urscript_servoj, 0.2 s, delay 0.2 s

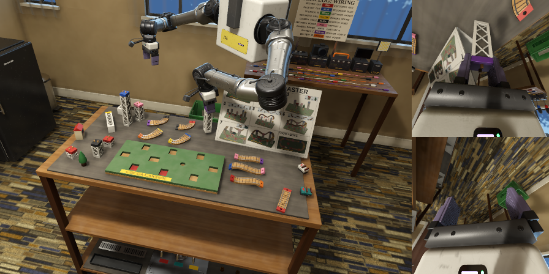R joints 34 66 -39 127 73 -100 50, 385 -340 207, 0 0 -100, 0 -100 0, 94. L joints 69 46 -93 127 79 -90 66, 337 174 146, -21 5 -98, -28 -96 1, 35. Torso joints 422. Base. Camera 1006 1066 782, -48 -65 -58, -83 56 6
servoj([0.5980, 1.1492, -0.6794, 2.2203, 1.2704, -1.7479, 0.8759]) # right
rq_move(0) # right
servoj([1.1996, 0.8031, -1.6152, 2.2203, 1.3768, -1.5622, 1.1486]) # left
rq_move(159) # left
set_torso([0.422])
set_base([0.000, 0.000, 0.0000])

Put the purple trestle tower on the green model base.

servoj([0.5994, 1.1495, -0.6786, 2.2209, 1.2722, -1.7494, 0.8764]) # right
servoj([1.3059, 0.7154, -1.5842, 1.9799, 1.4695, -1.6108, 0.8594]) # left
rq_move(186) # left
set_base([0.000, 0.000, -0.0002])
